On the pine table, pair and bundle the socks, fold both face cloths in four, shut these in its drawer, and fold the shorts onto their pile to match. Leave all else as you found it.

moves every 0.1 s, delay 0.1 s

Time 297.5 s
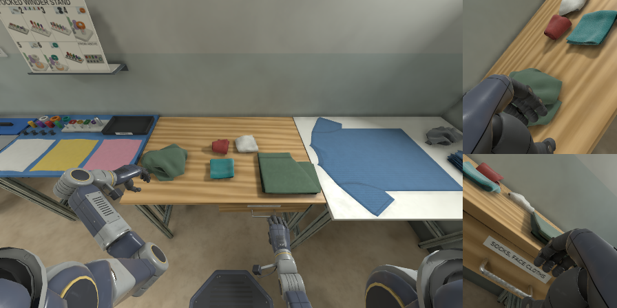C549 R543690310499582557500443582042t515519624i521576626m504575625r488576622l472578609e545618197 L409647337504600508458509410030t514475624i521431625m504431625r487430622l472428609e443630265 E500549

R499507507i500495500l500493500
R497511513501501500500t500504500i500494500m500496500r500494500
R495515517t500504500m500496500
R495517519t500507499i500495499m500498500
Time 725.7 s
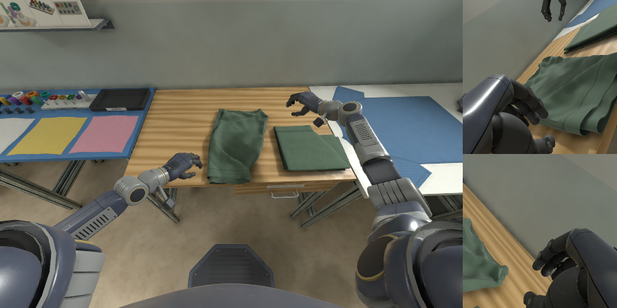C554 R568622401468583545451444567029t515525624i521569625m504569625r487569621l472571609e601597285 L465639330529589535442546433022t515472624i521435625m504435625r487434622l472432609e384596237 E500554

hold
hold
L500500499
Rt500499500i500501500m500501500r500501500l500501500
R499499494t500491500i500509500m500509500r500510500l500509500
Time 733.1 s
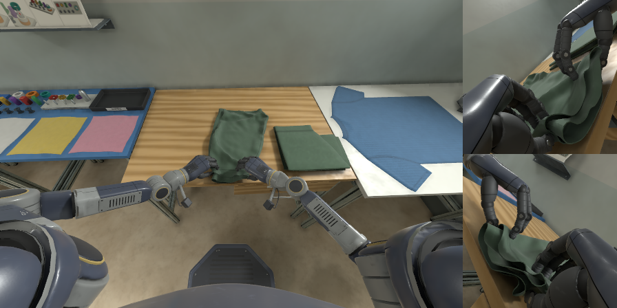C554 R511652336455582536436443552020t515528625i521564625m504562626r487561622l472563609e595619242 L481652339543582538439558446013t515469624i521440625m504443626r487444622l472440609e385585273 E500554

Rt500506500i500496500m500495500r500495500l500495500 Lt500495500i500505500m500506500r500506500l501506500
Rt500506500i500496500m500494500r500495500l500495500 Lt500495500i500505500m500506500r500506500l501506500
Rt500506499i500495500m500494499r500495500l500495500 Lt500494500i500505500m500506499l500506500
Rt500507499i500495500m500494499r500494500l500495500 Lt500493500i500506500m500505499
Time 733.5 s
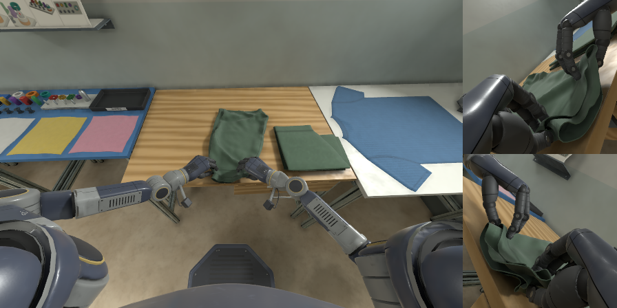C554 R511652336455582536436443552009t515534625i521559625m504556626r487555622l472557609e595619242 L481653339543582538439558446004t515466625i521445626m504449626r487451622l473448610e385585273 E500554

Rt500506500i500495500m500494500r500494500l500495500 Lt500491499i500507499
Rt500506500i500494500m500494500r500494500l501495500 Lt500494499m500503499
Rt500502499i500493499m500493499 Lt502479493i499511496m501508496
Ri500492499 Lt504466486i498517493m501512494
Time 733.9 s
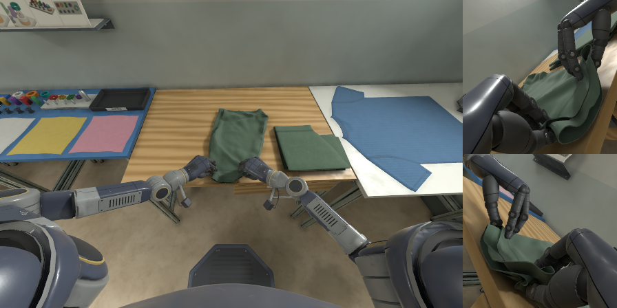C554 R511652336455582536436443552004t514535626i521556626m504552627r487549622l472551609e595619242 L481653339543582538439558446002t515466626i522448626m503449627r487452622l472451610e385585273 E500554

Ri500492498l500499500 Lt505458479i497521490m502514493
Rt502516496m500495497 Lt505458479
Rt503530490i499489495m501492495 Li498521490
Rt505541482i498483491m501489493
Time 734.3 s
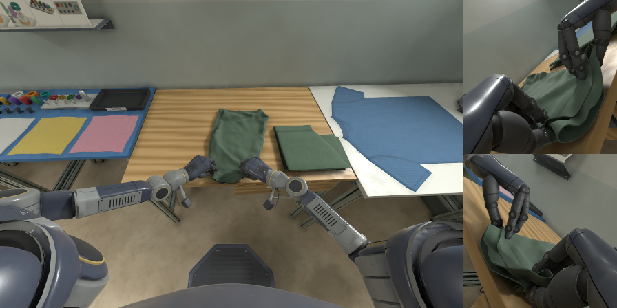C554 R511652336455582536436443552002t514534626i522552626m503551627r487547622l473549609e595619242 L481653339543582538439558446000t515464626i522448626m501450627r487453622l472451610e385585273 E500554

Rt506541480i497481490m502487493
L501500499
R500500500t506539480
R500501500 L500500500
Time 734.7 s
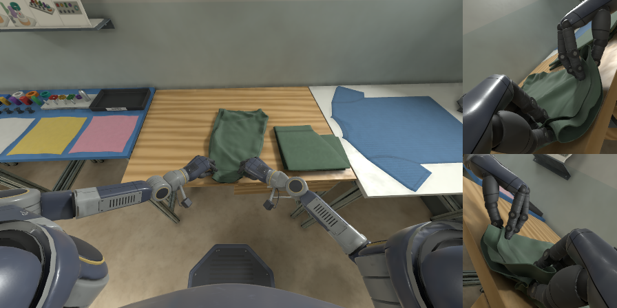C554 R511652336455582536436443552001t514536625i523552626m501551627r487547622l473549609e595619243 L481653339543582538439558446000t515464626i522448626m501450627r487453622l472451610e385586273 E500554

R500501499 L500500500
hold
L501501499
R500500499
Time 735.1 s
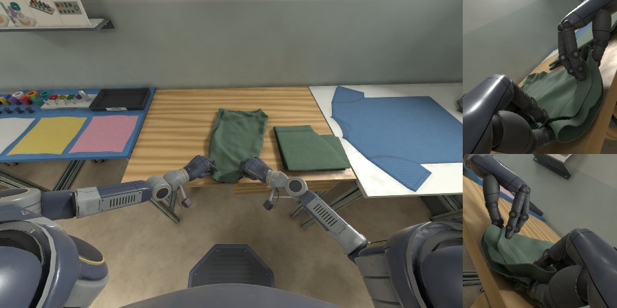C554 R511652336455582536436443552001t514536625i523552626m501552627r487547622l473549609e594619242 L481653339543582538439558446000t515464626i522448626m501450627r487453622l472451610e385586273 E500554

R500501499
hold
L500500499
R500500499
R500501499
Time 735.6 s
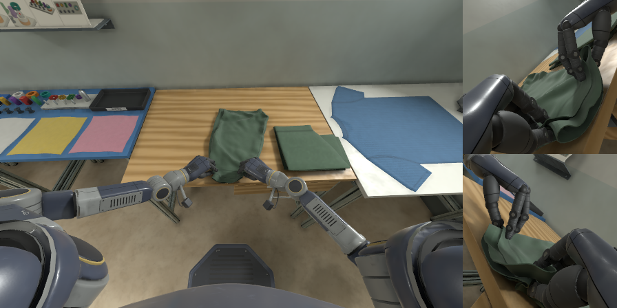C554 R511653336455582536436443552001t514536625i523552626m501552627r487547622l473549609e594619242 L481653339543582538439558446000t515464626i522448626m501450627r487453622l472451610e385586273 E500554

L501501500
hold
R500501500
L500500499
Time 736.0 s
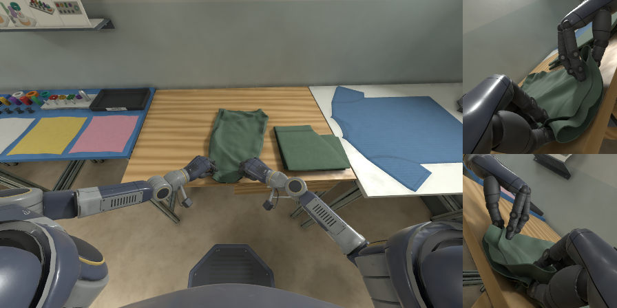C554 R511653336455582536436443552001t514536625i523552626m501552627r487547622l473549609e594619242 L481653339543582538439558446000t515464626i522448626m501450627r487453622l472451610e386586274 E500554

hold
hold
R500501499
L501501500
hold
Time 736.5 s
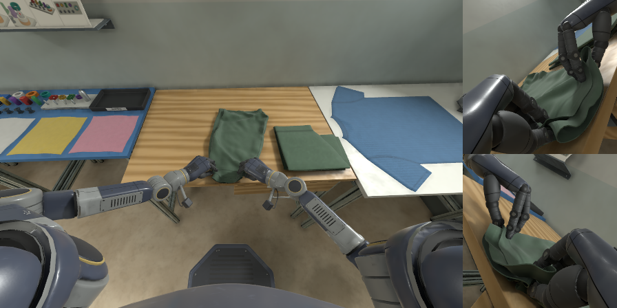C554 R510654336455582536436443552001t514536625i523552626m501552627r487547622l473549609e593620242 L481654339543582538439558446000t515464626i522448626m501450627r487453622l472451610e385586273 E500554

hold
L500500499
hold
R501500499
R501501499
R501501500
hold
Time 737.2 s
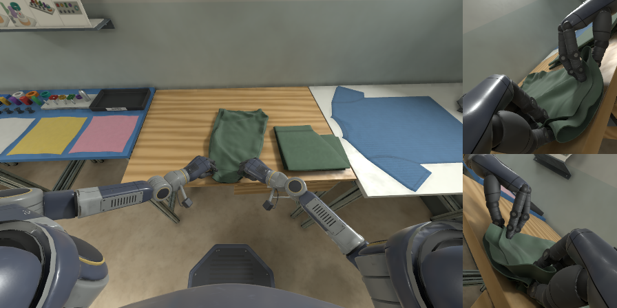C554 R511654336455582536436443551001t514536625i523552626m501552627r487547622l473549609e593620242 L481654339543582538439558446000t515464626i522448626m501450627r487453622l472451610e386586274 E500554

hold
hold
R501498499499501500500 L500498499499500500500
R501494499 L500494499498499500500
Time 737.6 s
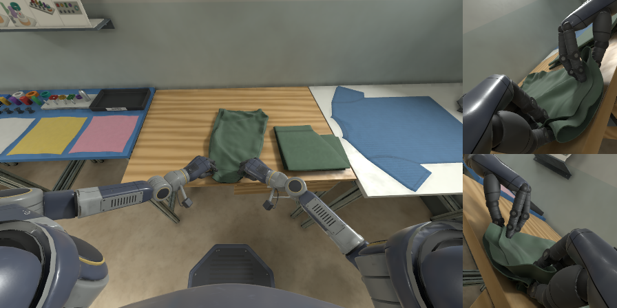C554 R511654337455582536437443552001t514536625i523552626m501552627r487547622l473549609e593620242 L481654339543582538439557446000t515464626i522448626m501450627r487453622l472451610e386586274 E500554

R502489499497502499500 L500490499497498500500
R502485499496504499500e517487511 L500486499496497500500
R502483499496504500500 L500484498495496500500
R502482498495504500500t506540480i496480490m504485492 L501483497495496500500
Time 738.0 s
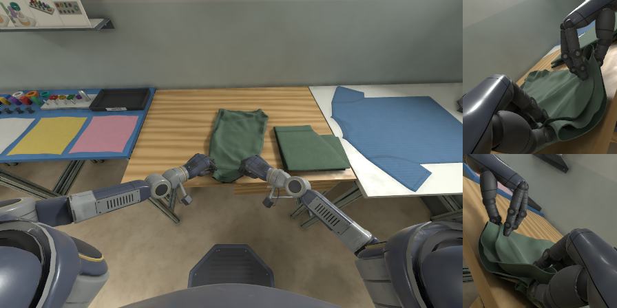C554 R511649336457584533438446557001t514536625i523552626m501552627r487547622l473549609e598616245 L481650339541584535441554440000t515464626i522448626m501450627r487453622l472451610e384588268 E500554

R503481498495504500500 L499481498496497500500
R504482499495504500500 L497482500495496501500
R503484500495504500500 L499485500495497501500
R503485500495504499500 L498486500495497501500
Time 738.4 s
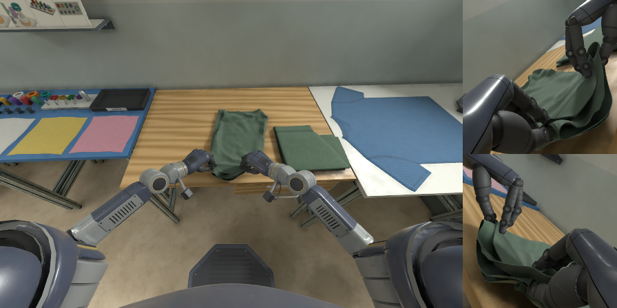C554 R513641336459587529442451565001t515536625i523552626m504553628r487547622l473549609e594619243 L480641338539587530445549432000t515463626i522448626m501451627r487453622l472451610e395610247 E500554

R503488500496503499500 L498489499496497500500
R502492499 L498492498498498500500
R502495499499501500500
L499499499500499501500
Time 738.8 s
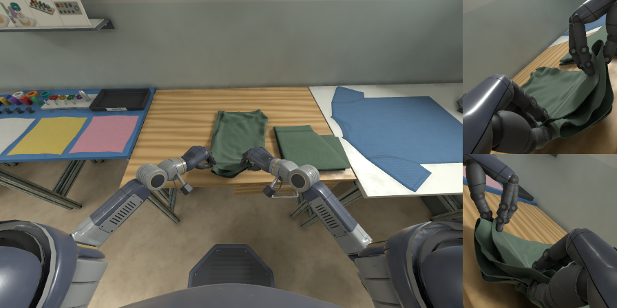C554 R513637336461588526444454569001t514537625i523552626m504553628r487547622l473549609e591621243 L480638338538588528447546429000t515461625i523446627m501450627r487453622l472451610e397612246 E500554

hold
hold
hold
hold
R501496499499501500500 L499496499499499500500
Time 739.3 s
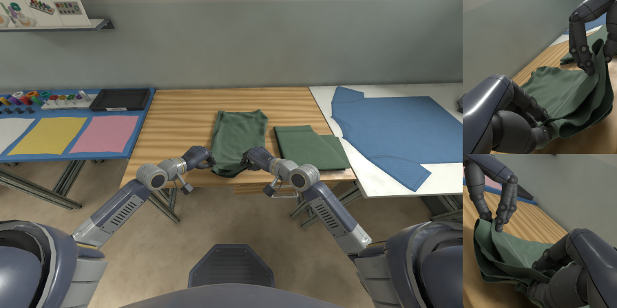C554 R513637336461588526444455570001t514537625i523552626m505553628r487547622l473549609e591621243 L480638338538588528447545428000t515461625i523446627m501450627r487453622l472451610e398613245 E500554

R501492499498502500500 L499492499497498500500
R501487498496504500500 L499488499495496500500
R502483498493505500500 L499484499494495499500
R502480499492506500500 L498481499493494499500
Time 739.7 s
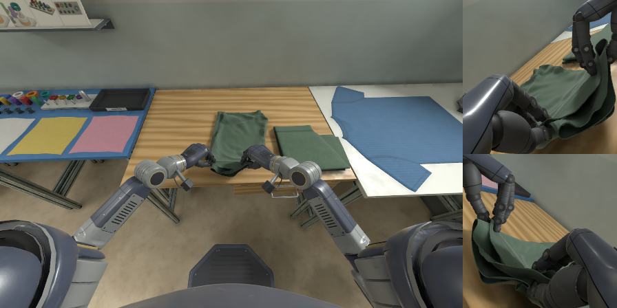C554 R513633336461589523448458574001t514537625i523552626m505553628r487547622l473549609e589623243 L480634338537589524451542424000t515461625i523446627m501450627r487453622l472451610e400614245 E500554

R502480500492507500500 L498480499492494500500
R502480500492507500500 L499480500492493500500
R502479500492506500500 L499480500492493500500
R502479500492506500500 L499480500492494499500
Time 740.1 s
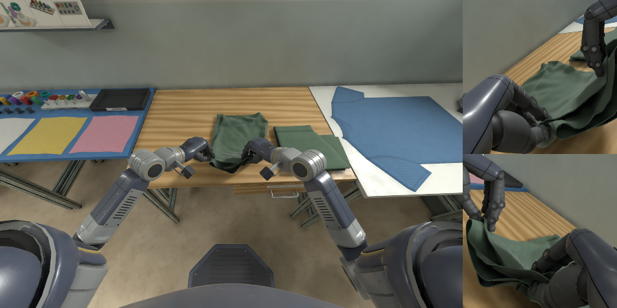C554 R514623336462592514457469585001t514537625i523552626m505553628r487547622l473549609e585624252 L479624338537592516460531414000t514459625i523445627m501451627r487453622l472451610e404617252 E500554

R502479500493507501500 L499480501492494498500
R502479501493507502500 L499480501492493498500
R502479502492507502500 L499480501493493498500
R502480502493506502500 L499481502493494498500
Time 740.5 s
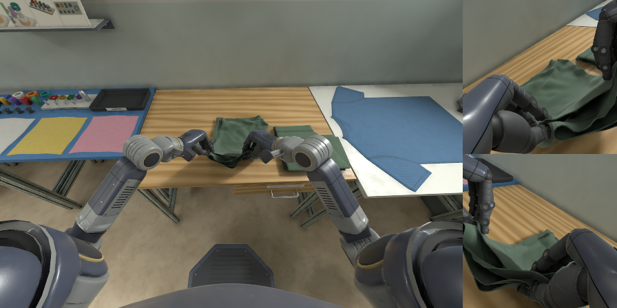C554 R514616336461592508466477591001t514537625i523551625m505553628r487547622l473549609e587621261 L479617338539592509470522407000t514459625i523445627m501451627r487453622l472451610e404615259 E500554

R501481502494506501500 L499482502493494498500
R501485501495505501500 L499486502495495499500
R501489500496503501500 L499490501497497500500
L499494500
